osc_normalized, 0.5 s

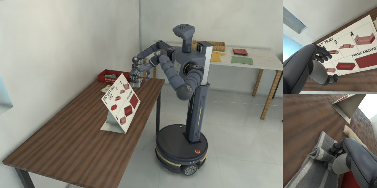R 387 -393 799, 2 3 -100, 38 92 4, 17, tips 16 34 123, 20 65 125, 4 68 125, -12 63 122, -28 64 109. L 460 171 1096, 14 -3 -99, -97 22 -14, 52, tips 15 -13 124, 21 -80 125, 4 -80 125, -13 -80 122, -28 -82 110. Base. Camera 753 1400 1703, -20 -84 -50, -97 24 -1

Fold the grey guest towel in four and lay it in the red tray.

[0.000, 0.004, 0.011, 0.000, 0.000, 0.000, 0.66, 0.003, 0.035, -0.009, 0.004, -0.016, -0.004, -0.003, -0.008, 0.000, 0.000, -0.004, -0.005, 0.001, -0.005, 0.000, 0.000, 0.000, 0.000, 0.000, 0.000, 0.000, -0.08, 0.000, 0.000, 0.000, 0.000, 0.000, 0.000, 0.000, 0.000, 0.000, 0.000, 0.000, 0.000, 0.000, 0.000, 0.000, 0.000, 0.000, 0.000]
